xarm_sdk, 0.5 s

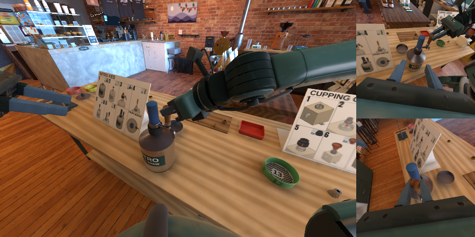R 401 -24 288, 57 58 -58, 70 -71 -2, 22. L 387 219 333, 31 -79 -52, -93 -37 0, 50. Base. Head -8 37. Camera 115 -12 472, 79 -11 -60, -14 -99 0
right.set_servo_cartesian([401.0, -23.9, 287.7, -178.2, -54.2, 43.4])
right.set_gripper_position(173)
left.set_servo_cartesian([387.2, 218.9, 333.4, -180.0, -58.7, -68.5])
left.set_gripper_position(387)
base.move(0.0, 0.0, 0.0)
head.move(-7.9, 37.2)

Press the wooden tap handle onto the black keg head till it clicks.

right.set_servo_cartesian([400.3, -23.8, 273.8, -178.3, -54.2, 43.5])
right.set_gripper_position(75)
left.set_servo_cartesian([387.1, 219.1, 333.5, -180.0, -58.7, -68.5])
base.move(0.0, 0.1, 0.0)
